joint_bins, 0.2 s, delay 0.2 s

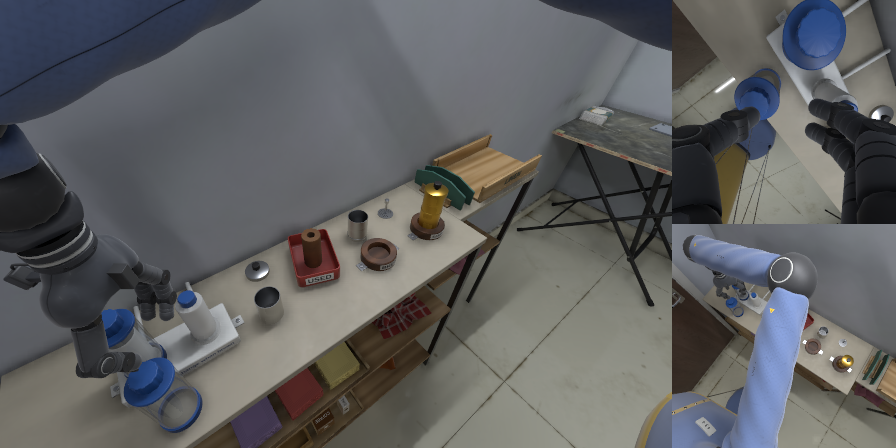R joints 108 -6 -109 88 -71 18 -132, 689 263 206, 0 -1 -100, 72 -70 1, 54, tips 0 -39 176, 15 37 178, -15 37 178. Torso joints 783. Base. Camera 332 200 620, 55 -50 -68, -68 -73 -1

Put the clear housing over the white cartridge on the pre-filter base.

128 127 128 127 128 128 128 90 128 128 128 128 128 128 128 128 128 128 128 128 128
